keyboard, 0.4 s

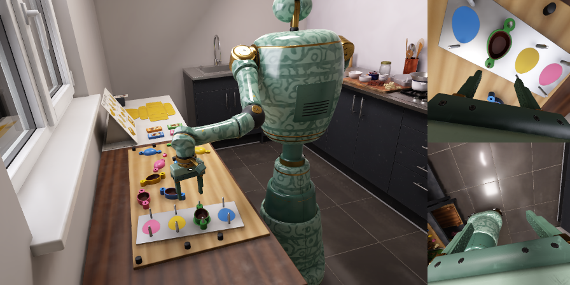R 503 591 1856, 0 100 0, 96 0 27, 110. L -122 596 911, 0 100 -1, -90 -1 -43, 68. Base. Camera 695, -3 40 91, 100 6 0

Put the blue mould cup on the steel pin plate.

L> a72 f15 w98 q29
